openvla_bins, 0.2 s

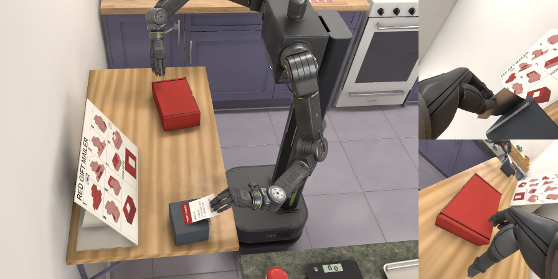R -201 -312 1752, -7 60 80, 11 80 -59, 81, tips 12 -11 103, 18 89 104, 3 89 105, -10 90 102, -23 87 86. L 14 202 1310, -91 41 11, 35 57 75, 0, tips 13 -32 105, 18 -40 105, 4 -41 106, -10 -38 102, -23 -40 92. Base. Camera 1200, 5 -69 -72

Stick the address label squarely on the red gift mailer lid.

128 128 128 128 128 128 255 128 128 128 128 128 128 128 128 128 128 128 128 128 128 128 123 96 128 128 128 128 2 128 128 128 128 128 128 128 128 128 128 128 128 128 128 128 128 128 128
